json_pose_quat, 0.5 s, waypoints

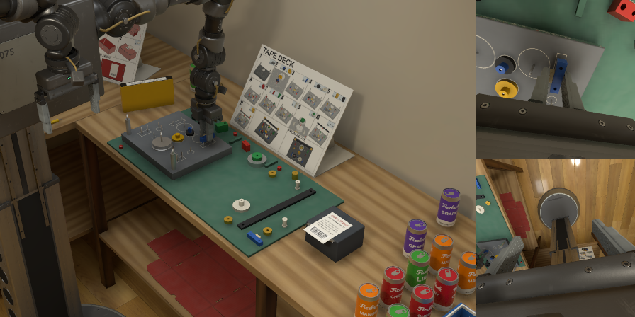R 316 -30 534, 0 0 -100, 0 -100 0, 110. L 34 602 72, 0 0 -100, 100 -9 0, 20. Base. Camera 1506 -687 1335, -59 57 -57, 70 72 0
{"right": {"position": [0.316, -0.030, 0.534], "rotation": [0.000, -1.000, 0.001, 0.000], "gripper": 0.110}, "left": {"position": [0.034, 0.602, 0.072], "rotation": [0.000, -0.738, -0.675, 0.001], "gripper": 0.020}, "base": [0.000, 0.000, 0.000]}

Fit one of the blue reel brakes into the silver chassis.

{"left": {"position": [0.035, 0.602, 0.065], "gripper": 0.000}}
